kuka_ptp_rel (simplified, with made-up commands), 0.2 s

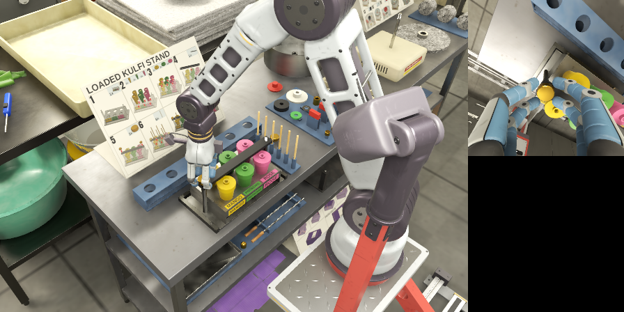R joints -16 22 125 0 33 71, 645 120 147, 0 0 -100, 58 -82 0, 20, tips 19 -18 147, 18 18 147, -18 18 147, -18 -18 147. Torso joints 503. Camera 36 609 992, 51 -50 -70, -70 -72 0

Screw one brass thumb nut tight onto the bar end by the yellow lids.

PTP_REL {A1 0.06, A2 -0.05, A3 0.09, A4 0.16, A5 -0.22, A6 -23.86}
GRIP(20.2)
